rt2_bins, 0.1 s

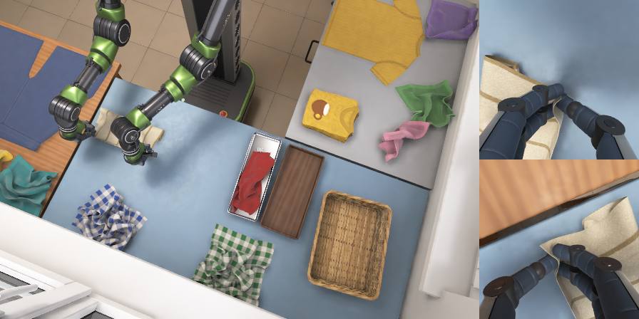R 624 -248 47, -23 1 -97, -93 29 22, 0, tips 0 -9 144, 12 1 145, -12 1 146. L 624 8 47, -22 0 -98, 96 17 -22, 0, tips 0 3 145, 12 -3 147, -12 -2 147. Base. Camera 786 463 1268, -22 -7 -97, -35 94 1

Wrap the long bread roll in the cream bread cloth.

0 128 128 128 128 128 128 255 128 128 128 128 128 128 128 128 128 128 129 128 128 128 128 255 128 128 128 128 128 128 128 128 128 128 128 128
